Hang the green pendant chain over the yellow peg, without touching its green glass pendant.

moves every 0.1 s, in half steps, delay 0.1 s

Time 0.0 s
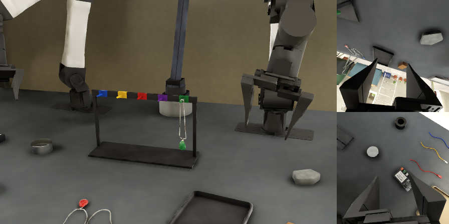C519 R393567485516582444412487455075 L544568424470587459592514463075

hold
L497498503500504500500
L490492506500512500493
L482484510499522498500
L475478514497532500496
L472476517497538500500
L472474517496540498495
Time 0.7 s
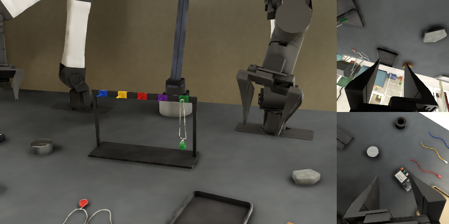C519 R393567485516582444412487455075 L541565426464586464584513448064

L471474515496540498500
L469476513497540500496
L469478516496540501500
L469478519496540501495
L470478521496540501500
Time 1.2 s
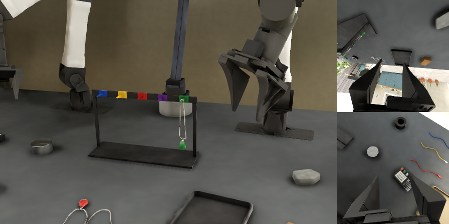C519 R393567485516582444412487455075 L533559431453585477559510420050

L470478518494540502495
L469480516493538504500
L469484516493538504496
L470486518494538502500
L470486518494540505495
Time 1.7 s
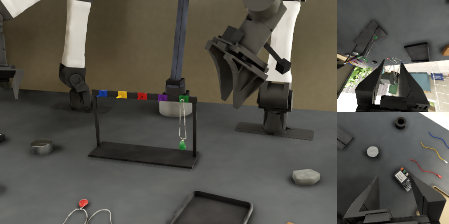C519 R393567485516582444412487455075 L526554435446583487533507406041

L469486519494540505500
L469486519492538507495
L469488519492538507500
L470490518491538508495
L469490516491538508500
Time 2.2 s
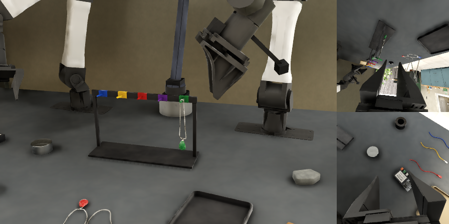C519 R393567485516582444412487455075 L519551439440580501500502400026

L469490519492538509496
L469490519492538509500
L472492519492536509500
L475494517494530508500
L481496511495522507500
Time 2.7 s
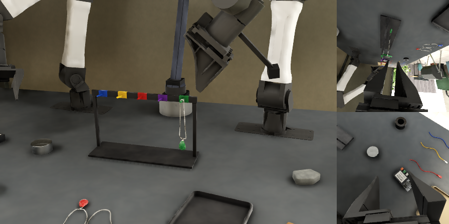C519 R393567485516582444412487455075 L512550444437576515469494405022

L487496506497514505500
L494498502500506503497
L497498500500502500497
hold
hold
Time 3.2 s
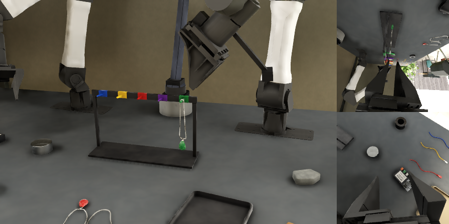C519 R393567485516582444412487455075 L510549445436575519462491408019

L500500500
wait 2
L497510508500502500494
L493518514
L490528516500500497500
L486530515
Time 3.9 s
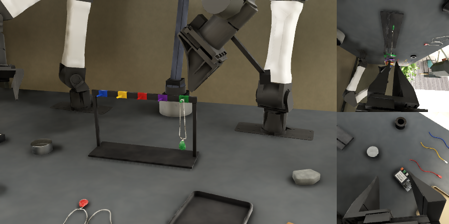C519 R393567485516582444412487455075 L509552447437575520462492408013

L484528512499500498500
L481524509
L482518507
L487514506
L493510504
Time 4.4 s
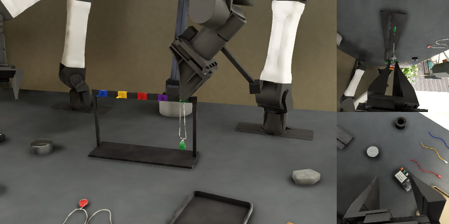C519 R393567485516582444412487455075 L505557449437575519462492408013

hold
hold
L494510502500504500487
hold
L495510504
hold
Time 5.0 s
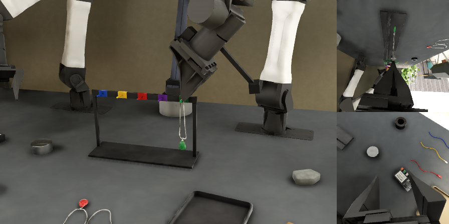C519 R393567485516582444412487455075 L505557448437575519462491408000

L495504504
L495496504
L494490500
L492486491500502500500
L490486482
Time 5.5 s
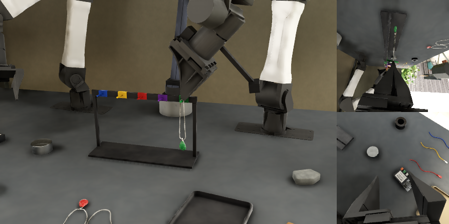C519 R393567485516582444412487455075 L505556448438576519462492408000

L490492479
L490494477
L490496477499500498500
L484492482498500494500
L479486491496498493500
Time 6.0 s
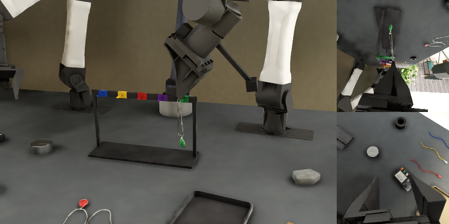C519 R393567485516582444412487455075 L502555443439576519461492408000

L469480504496498493500
L455478515498500491500
L439476519498500491500
L426474519496500493500
L419476523
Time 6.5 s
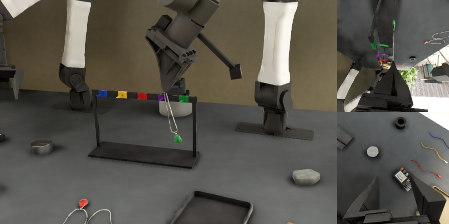C519 R393567485516582444412487455075 L490549446444581516461492408000

L415482527500500497500
L420490527
L430496524
L442498519
L455500513
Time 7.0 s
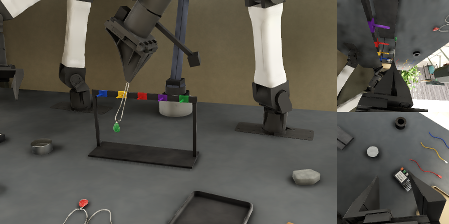C519 R393567485516582444412487455075 L473546451445582516461492408000

L471500507
L486500505
hold
hold
hold
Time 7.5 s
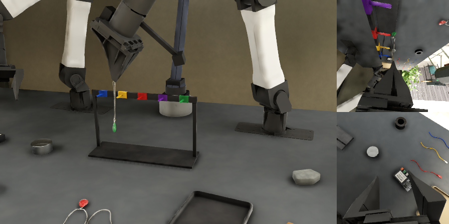C519 R393567485516582444412487455075 L469546453445582517461492408000

hold
hold
hold
hold
hold
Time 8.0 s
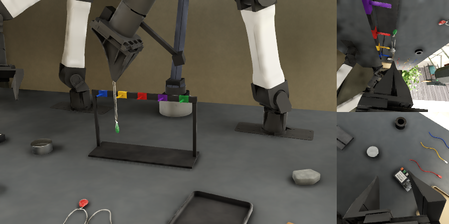C519 R393567485516582444412487455075 L469546453445582517461492408000

hold
hold
hold
hold
hold
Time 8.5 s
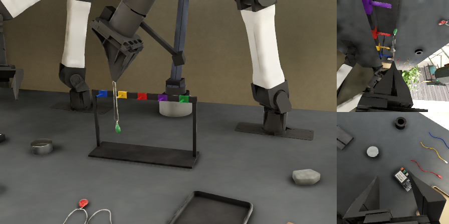C519 R393567485516582444412487455075 L469546453445582517461492408000

hold
hold
hold
hold
hold
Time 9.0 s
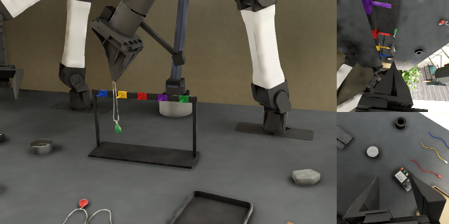C519 R393567485516582444412487455075 L469546453445582517461492408000

hold
hold
hold
hold
hold
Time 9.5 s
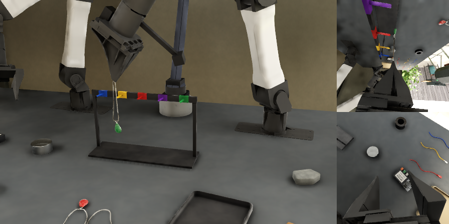C519 R393567485516582444412487455075 L469546453445582517461492408000

hold
hold
hold
hold
hold
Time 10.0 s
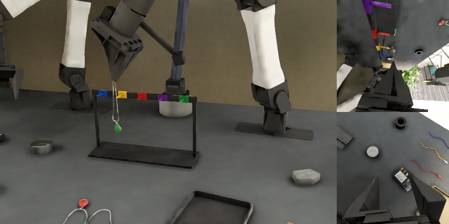C519 R393567485516582444412487455075 L469546453445582517461492408000

hold
hold
hold
hold
hold
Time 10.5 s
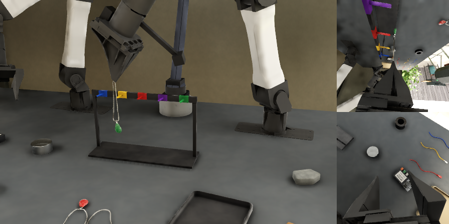C519 R393567485516582444412487455075 L469546453445582517461492408000

hold
hold
hold
hold
hold
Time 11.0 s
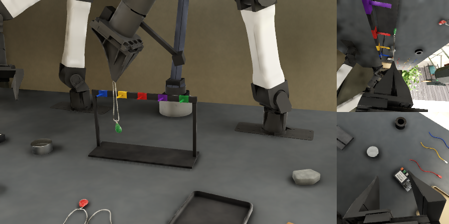C519 R393567485516582444412487455075 L469546453445582517461492408000

hold
L498500501
L501500504
L505500509
L506500513
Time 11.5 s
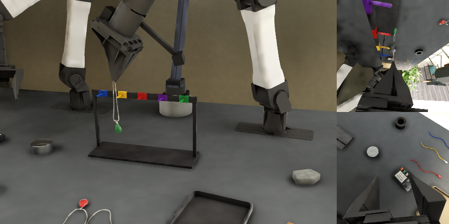C519 R393567485516582444412487455075 L469546453445582517461492408000

L506498516
L504496517
L506496519
L506496519
L506500516
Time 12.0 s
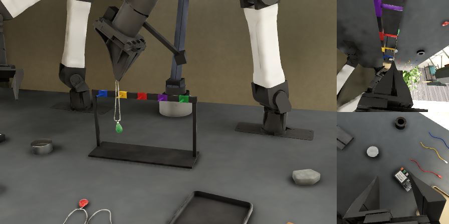C519 R393567485516582444412487455075 L470546457445582517461492408000

L503504513
L502516509
L501526504
L500530500
L499530498
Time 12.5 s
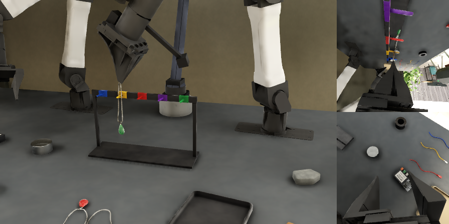C519 R393567485516582444412487455075 L471551459445582517461493408000

L498522501
L500514503
L498506501
L500502500
hold
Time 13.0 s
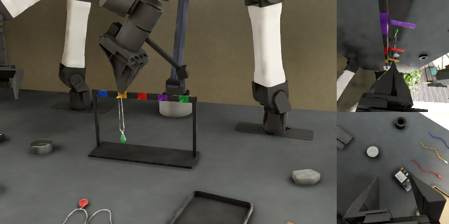C519 R393567485516582444412487455075 L471555459445582517461493408000

hold
hold
hold
hold
hold
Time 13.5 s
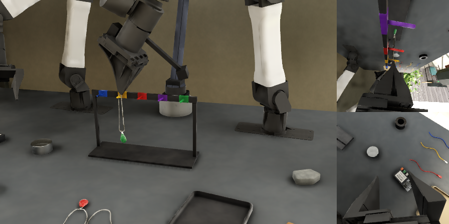C519 R393567485516582444412487455075 L471555459445582517461493408000

hold
hold
hold
hold
hold
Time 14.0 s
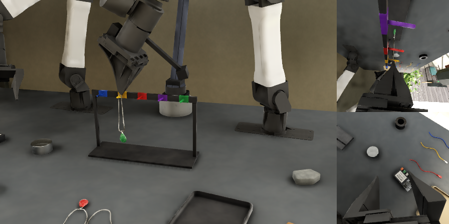C519 R393567485516582444412487455075 L471555459445582517461493408000

hold
hold
hold
hold
L500500500
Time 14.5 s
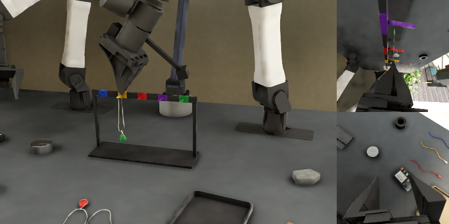C519 R393567485516582444412487455075 L471555459445582517461493408000

L502504499498498501513
hold
hold
hold
L500496500
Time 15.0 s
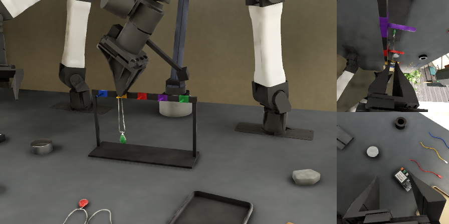C519 R393567485516582444412487455075 L471556459445582516462492408013

L504486499
L510472499
L519454497
L529442493498500501532
L538438488
